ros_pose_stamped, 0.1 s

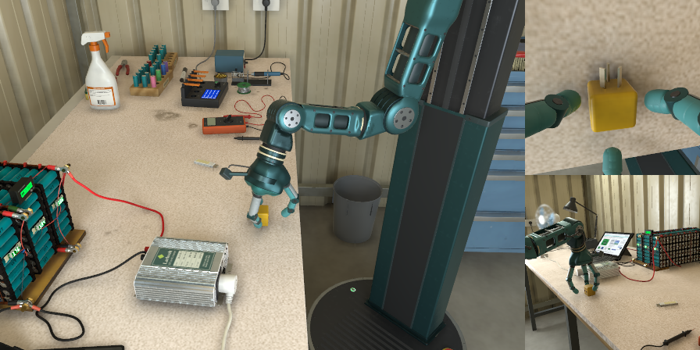R 410 -154 33, -14 -14 -98, -95 -24 18, 63, tips 0 -40 153, 35 20 152, -35 20 152. Camera 1026 478 687, -58 -61 -53, -73 69 0
pose: {position: {x: 0.4100, y: -0.1537, z: 0.0328}, orientation: {x: 0.789, y: -0.606, z: -0.014, w: 0.101}}
gripper: {position: 0.0634}
thumb: {thumb_x: 0.0000, thumb_y: -0.0398, thumb_z: 0.1525}
index: {index_x: 0.0347, index_y: 0.0200, index_z: 0.1524}
middle: {middle_x: -0.0347, middle_y: 0.0200, middle_z: 0.1524}

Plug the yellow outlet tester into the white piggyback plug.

pose: {position: {x: 0.4101, y: -0.1537, z: 0.0326}, orientation: {x: 0.789, y: -0.606, z: -0.014, w: 0.101}}
gripper: {position: 0.0417}
thumb: {thumb_x: 0.0000, thumb_y: -0.0279, thumb_z: 0.1525}
index: {index_x: 0.0245, index_y: 0.0139, index_z: 0.1524}
middle: {middle_x: -0.0245, middle_y: 0.0139, middle_z: 0.1524}
